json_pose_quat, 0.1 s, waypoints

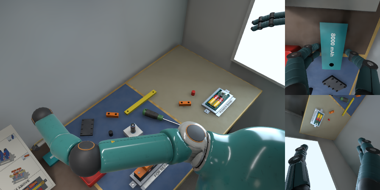R 371 -22 1291, 43 37 -82, 3 91 42, 126, tips 0 -75 146, 12 74 147, -12 74 147. L 163 740 818, -1 0 -100, 65 76 0, 66, tips 0 42 145, 12 -41 147, -12 -42 147. Base. Camera -329 355 1766, 66 4 -75, 7 -100 0
{"right": {"position": [0.371, -0.022, 1.291], "rotation": [0.211, 0.061, 0.953, 0.209], "gripper": 0.126, "thumb": [0.000, -0.075, 0.146], "index": [0.012, 0.074, 0.147], "middle": [-0.012, 0.074, 0.147]}, "left": {"position": [0.163, 0.740, 0.818], "rotation": [0.004, -0.344, -0.939, 0.001], "gripper": 0.066, "thumb": [0.000, 0.042, 0.145], "index": [0.012, -0.041, 0.147], "middle": [-0.012, -0.042, 0.147]}, "base": [0.000, 0.000, 0.000]}

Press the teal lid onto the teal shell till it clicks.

{"right": {"position": [0.370, -0.022, 1.291], "rotation": [0.211, 0.060, 0.954, 0.203]}, "left": {"position": [0.164, 0.739, 0.818], "rotation": [0.000, -0.349, -0.937, -0.001], "gripper": 0.057, "thumb": [0.000, 0.038, 0.145], "index": [0.012, -0.037, 0.147], "middle": [-0.012, -0.037, 0.147]}, "base": [0.000, 0.000, -0.001]}
